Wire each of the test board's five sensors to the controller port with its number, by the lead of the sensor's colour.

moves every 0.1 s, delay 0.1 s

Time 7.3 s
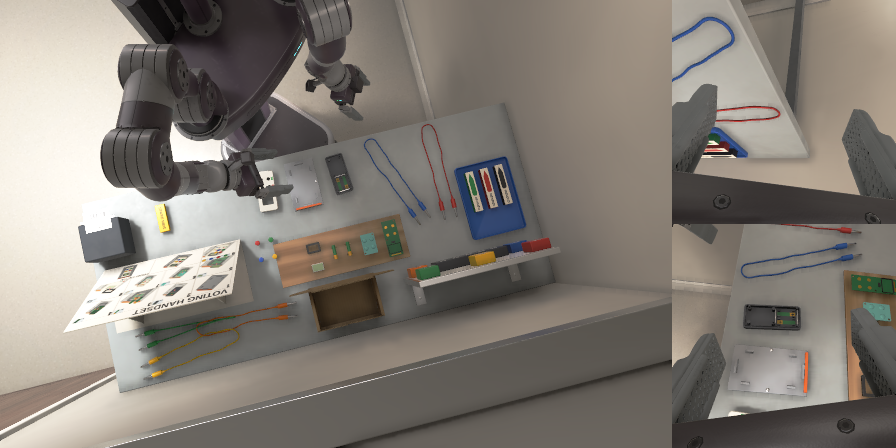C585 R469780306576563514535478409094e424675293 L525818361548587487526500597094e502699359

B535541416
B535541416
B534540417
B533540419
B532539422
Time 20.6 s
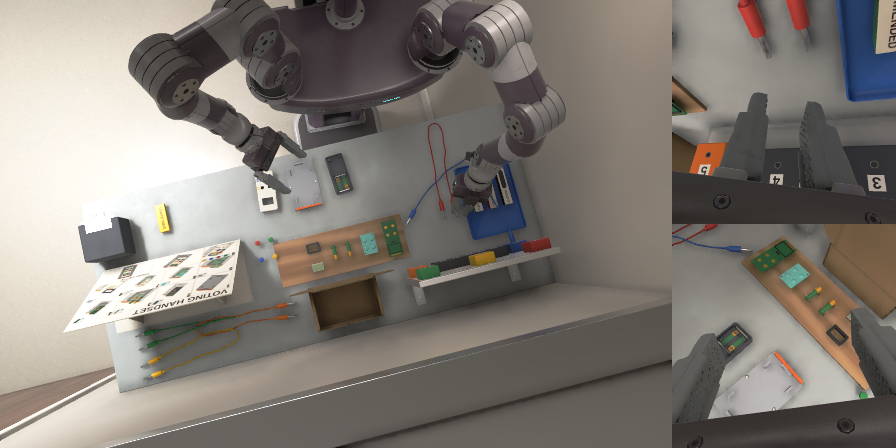C585 R477780304566563459465478409094e434675325 L586830289486586452596500472026e593711319

L452502521496515502500
L456503519497512502500
L463504517497509502500
L478502511498506501500
L492500505
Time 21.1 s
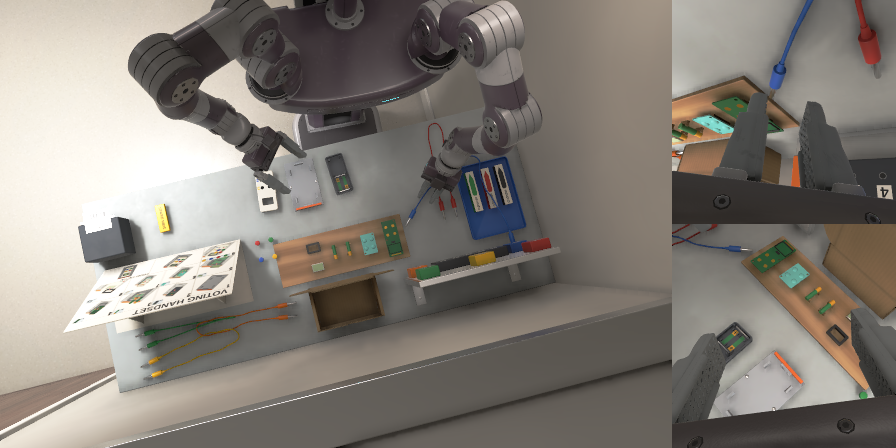C585 R477780304566563459465478409094e434675325 L566831298474583451589500454026e585715318

hold
hold
hold
hold
L495511488500501500500
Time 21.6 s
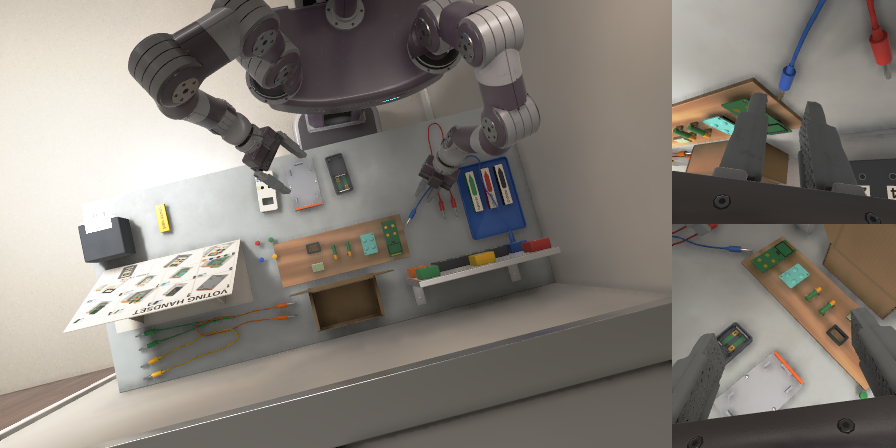C585 R477780304566563459465478409094e434675325 L565831298474583451588500453026e585715318

L491523477500502500500
L490530477
L492530482500501500500
L494524488
L497516494
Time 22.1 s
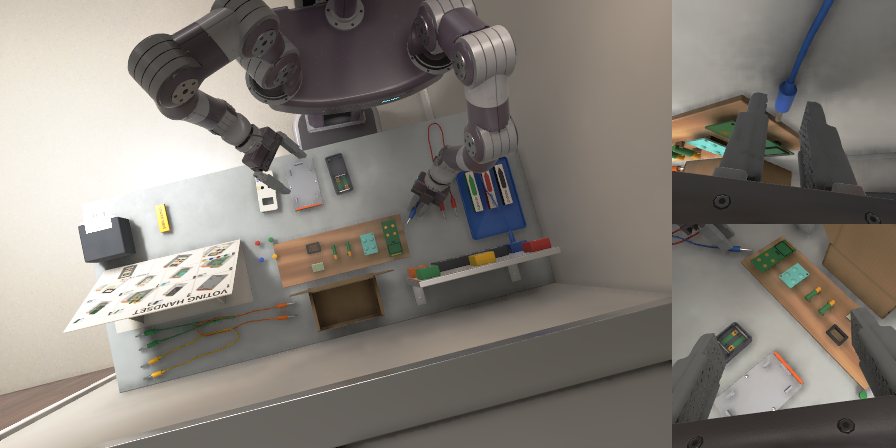C585 R477780304566563459465478409094e434675325 L561846288472583452587501451026e579728312

L499507498
hold
hold
L500499501500500500474
hold
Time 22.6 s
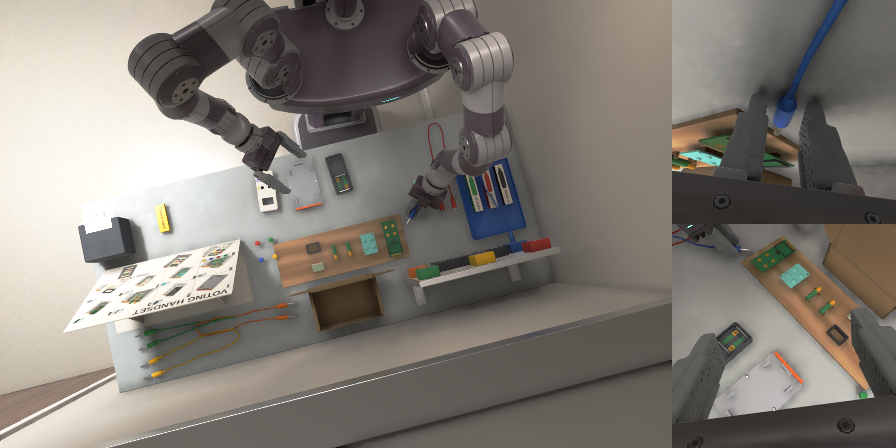C585 R477780304566563459465478409094e434675325 L561848287473583452587500451013e578730312

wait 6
L501499502
hold
hold
hold
L501480499500496500500
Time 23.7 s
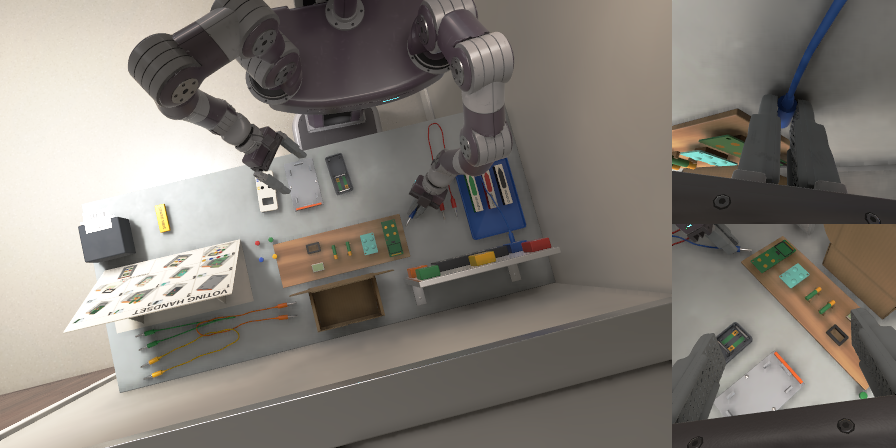C585 R477780304566563459465478409094e434675325 L561847287473583452587500451012e578730312

L501460498500493500500
L501451498500492500500
L501450498500492500500
L501450497500492500500
L502452496500491500500
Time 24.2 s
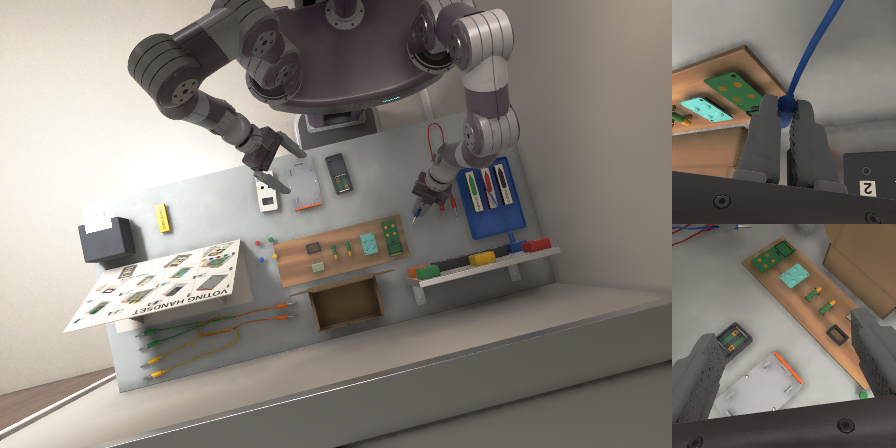C585 R477780304566563459465478409094e434675325 L562826286480584449593500463012e574706315

L508455492500489501500
L514460488500485501500
L520470485500483500500
L524479483500482500500
L526484481499482500500
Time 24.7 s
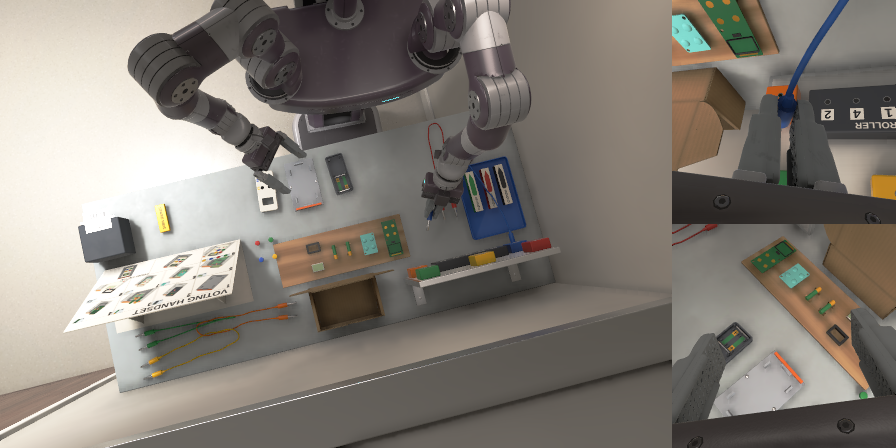C585 R477780304566563459465478409094e434675325 L568807280492584446599501487012e571689320

L526486481499481499500
L525491482500481499500
L524498483500483500500
L518516487500488500500
L510534493500493499500
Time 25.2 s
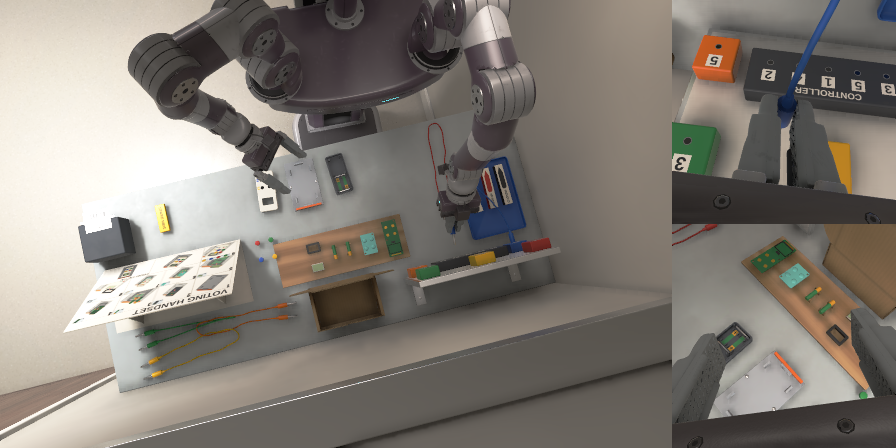C585 R477780304566563459465478409094e434675325 L581803270510584446598501519012e572690318

L505542497
L502544499500499500500
L500544500
L499540501
L499525501
